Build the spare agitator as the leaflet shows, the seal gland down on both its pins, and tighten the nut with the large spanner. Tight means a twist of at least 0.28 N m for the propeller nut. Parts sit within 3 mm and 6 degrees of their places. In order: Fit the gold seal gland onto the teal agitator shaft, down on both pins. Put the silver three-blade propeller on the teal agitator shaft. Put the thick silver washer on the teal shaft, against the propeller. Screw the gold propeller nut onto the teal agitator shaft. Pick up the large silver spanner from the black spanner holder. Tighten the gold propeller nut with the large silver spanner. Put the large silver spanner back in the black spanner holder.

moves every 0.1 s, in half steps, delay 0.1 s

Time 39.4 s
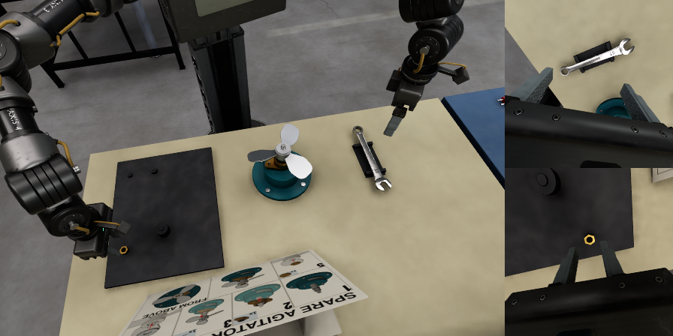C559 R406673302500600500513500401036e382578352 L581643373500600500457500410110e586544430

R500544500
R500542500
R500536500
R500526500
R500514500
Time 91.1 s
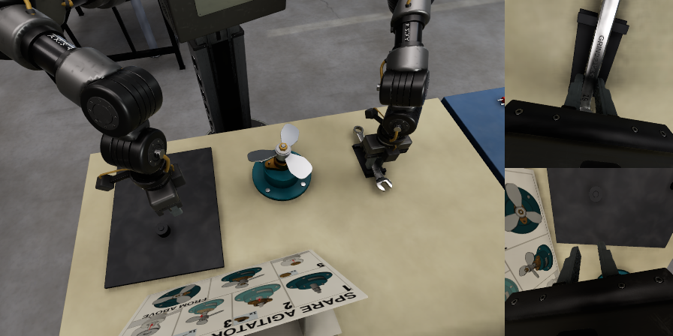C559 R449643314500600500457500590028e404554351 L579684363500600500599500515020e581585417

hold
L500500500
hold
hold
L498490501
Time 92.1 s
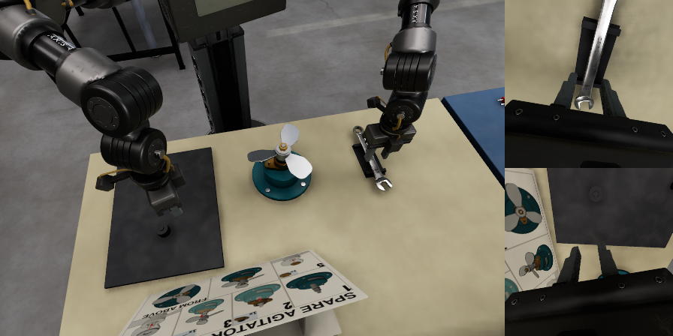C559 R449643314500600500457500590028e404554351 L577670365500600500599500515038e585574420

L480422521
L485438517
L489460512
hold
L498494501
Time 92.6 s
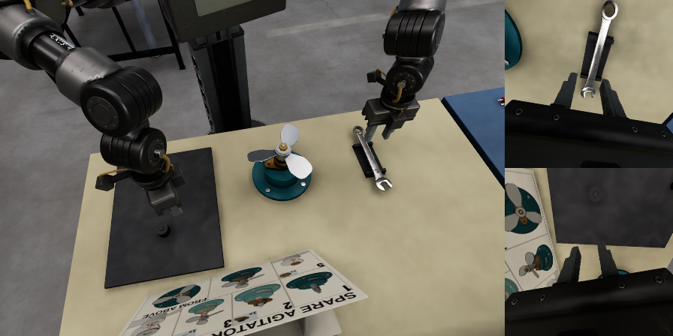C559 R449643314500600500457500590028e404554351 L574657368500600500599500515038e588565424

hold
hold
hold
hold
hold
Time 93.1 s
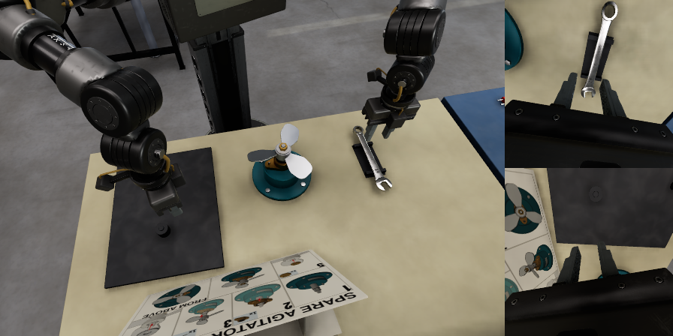C559 R449643314500600500457500590028e404554351 L574657368500600500599500515038e588565424

hold
hold
hold
hold
hold
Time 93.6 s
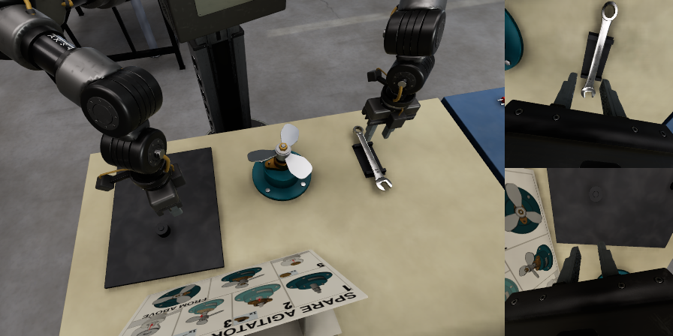C559 R449643314500600500457500590028e404554351 L574657368500600500599500515038e588565424

done
